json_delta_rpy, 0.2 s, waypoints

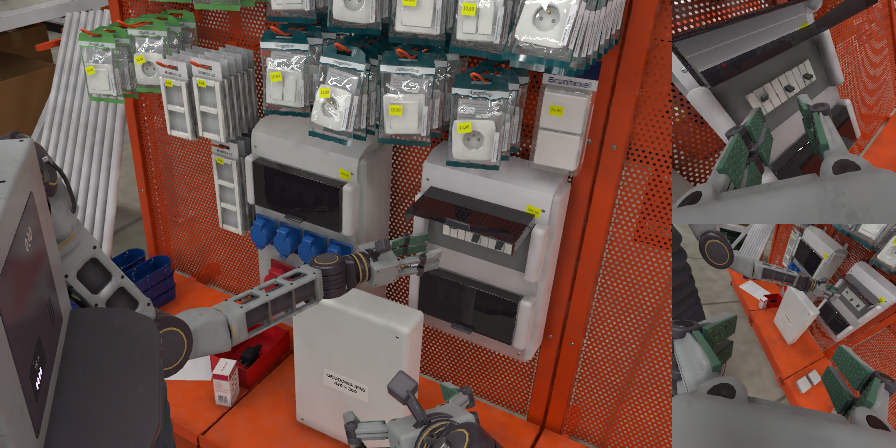R 511 -91 942, -2 85 -52, 99 9 10, 112. L 758 534 760, 97 22 -1, 22 -96 -18, 45. Camera 308 -676 1565, 18 85 -50, 98 -20 0

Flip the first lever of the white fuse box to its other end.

{"right": {"position": {"x": 0.2, "y": -0.1, "z": -0.3}, "rotation": {"roll": 0.0, "pitch": -0.1, "yaw": -0.1}}, "left": {"position": {"x": -46.1, "y": -23.1, "z": 2.5}, "rotation": {"roll": 0.1, "pitch": -0.6, "yaw": -5.3}, "grip": 0.66}}
